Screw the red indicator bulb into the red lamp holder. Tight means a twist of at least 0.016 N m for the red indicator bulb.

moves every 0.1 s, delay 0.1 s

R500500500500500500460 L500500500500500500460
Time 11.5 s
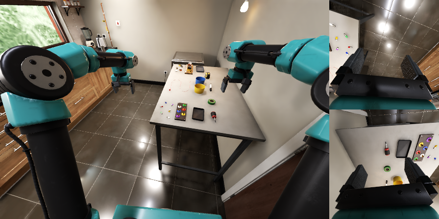C540 R592584385500600500400500509094 L438596404500600500400500508094

R500500500500495500460 L502502501500503500460
R500500500500488500460 L505504503500507500460
R500500500500479500460 L510509507500511500460
R500500500500471500460 L516514510500516500460
R500500500500467500460 L521519513500519500460
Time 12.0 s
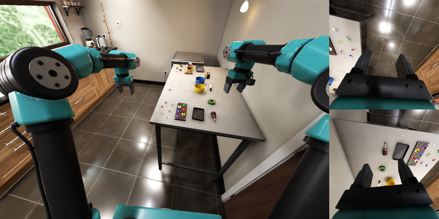C540 R592584385500600500402500479056 L442600407500600500403500525055

R500500500500465500465 L523520514500519500468
R500500500500464500500 L524522515500519500500
R500500500500465500500 L525522515500519500500
R500500500500465500500 L525523515500519500500
R500500500500465500500 L525522515500519500500
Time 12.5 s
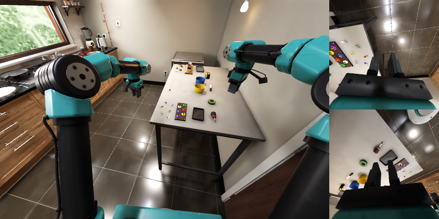C540 R592584385500600500437500423021 L456612415500600500418500558023

R500500500500466500500 L524521515500519500500
R500500500500465500500 L525522516500519500500
R500500500500464500500 L525523516501519500500
R500500500500465500500 L525523515501519500500
R500500500500465500500 L525522515500519500500
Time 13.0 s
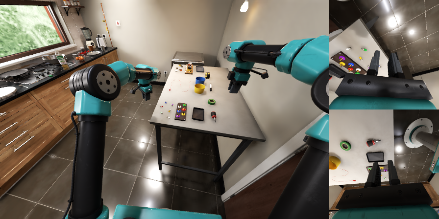C540 R592584385500600500497500400021 L469623423500600500444500583023

R500500500500465500500 L525522516500519500500
R500500500500465500500 L524525515500519499500
R500500500500465500500 L524528515500519499500
R500500500500464500500 L524530515500520500500
R500500500500465500500 L522529513500520500500
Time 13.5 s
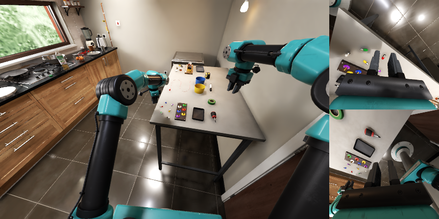C540 R592584385500600500560500420021 L482637431500600500478500598023

R500500500500465500500 L516524510500516500500
R500500500500465500500 L511519507501512500500
R500500500500469500500 L506511504501508500500
R500500500500476500500 L502505501
R500500500500486500500
